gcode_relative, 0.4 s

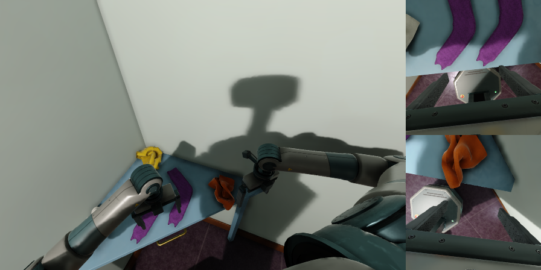R 355 -386 914, 0 1 -100, 0 -100 -1, 128. L 441 -18 917, 0 1 -100, 0 -100 -1, 128. Base. Head -26 43. Camera 128 -47 1605, 66 -31 -69, -44 -90 -1

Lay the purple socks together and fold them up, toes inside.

T1 G91 G1 X0.5 Y2.4 Z0.8 A-0.1 B0.0 C0.0 S128.0
T2 G91 G1 X0.5 Y2.4 Z-0.2 A-0.1 B0.0 C0.0 S128.0
M100 (base) -1.1 -11.0 -1.1
